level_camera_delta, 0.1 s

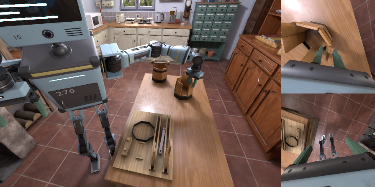R -398 325 302, 0 100 0, -94 0 -34, 110. L 384 572 854, -1 100 0, 57 0 -82, 32. Base. Camera 1510, -1 61 80, 100 2 0

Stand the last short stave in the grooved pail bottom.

R500500500 L500498499500500500500 B500500500
